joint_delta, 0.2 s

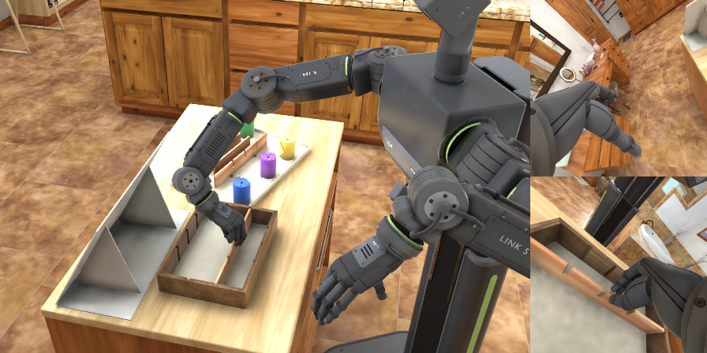R joints 77 29 -117 60 136 -78 -130, 463 -175 830, -7 5 -100, -82 57 9, 6, tips 11 30 105, 17 48 105, 4 49 106, -8 34 55, -18 33 50. L joints 121 93 -93 121 85 -82 27, 422 401 1192, 0 0 -100, -100 0 0, 81, tips 13 10 103, 18 -89 104, 3 -90 105, -11 -90 102, -24 -88 86. Torso joints 780. Base. Camera 704 919 1809, -23 -79 -57, -96 27 1

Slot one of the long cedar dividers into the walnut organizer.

R553528491564511492533508t500495500i500505500m500505500r500500500l500500499 B500500500
